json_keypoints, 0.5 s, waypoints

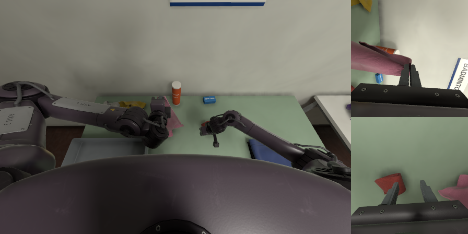R 382 -196 131, 17 3 -99, -18 98 0, 50. L 432 63 429, 93 0 -38, 38 0 93, 3. Base. Head 0 62. Camera 120 -1 853, 47 0 -88, 0 -100 0
{"right": {"points": [362.3, -199.4, 249.4, 388.7, -230.8, 131.4, 376.2, -161.9, 131.0]}, "left": {"points": [321.0, 62.7, 474.5, 436.4, 63.1, 439.6, 427.7, 63.0, 418.5]}, "base": [0.0, 0.0, 0.000], "head": [0.001, 1.082]}

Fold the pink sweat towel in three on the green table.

{"right": {"points": [362.6, -199.3, 249.4, 389.0, -230.6, 131.3, 376.5, -161.7, 131.0]}, "left": {"points": [338.0, 69.1, 469.7, 453.0, 69.4, 433.7, 445.4, 69.4, 415.2]}, "base": [0.0, -0.3, 0.000]}
